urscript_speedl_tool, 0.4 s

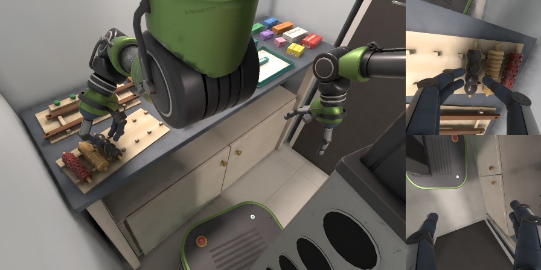R 348 545 492, -11 98 18, -50 -21 84, 126, tips 0 -75 146, 12 74 147, -12 74 147. L -236 496 405, -10 99 -12, -65 -16 -75, 31, tips 0 25 145, 12 -24 147, -12 -24 147. Base. Camera 1350, 4 76 65, 100 -5 0

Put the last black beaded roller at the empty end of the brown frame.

speedl(in_tool([0.000, 0.000, 0.000, 0.00, 0.00, 0.00]), a=5) # right
rq_move(0) # right
set_thumb([0.000, 0.000, 0.000]) # right
set_index([0.000, 0.000, 0.000]) # right
set_middle([0.000, 0.000, 0.000]) # right
speedl(in_tool([-0.001, -0.005, 0.042, 0.00, 0.00, 0.00]), a=5) # left
rq_move(191) # left
set_thumb([0.000, 0.000, 0.000]) # left
set_index([0.000, 0.000, 0.000]) # left
set_middle([0.000, 0.000, 0.000]) # left
set_base([0.000, 0.000, 0.000])
